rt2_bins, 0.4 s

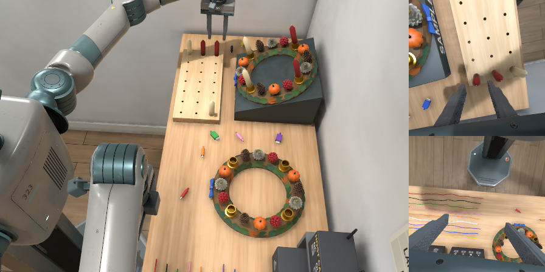R 412 -101 378, 0 0 -100, 0 100 0, 128. L 457 835 131, 0 0 -100, -100 -1 0, 50. Base. Camera 578 -341 1091, -9 57 -82, 99 14 -1

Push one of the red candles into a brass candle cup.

0 128 128 128 128 128 128 0 128 128 91 128 128 128 181 128 128 128
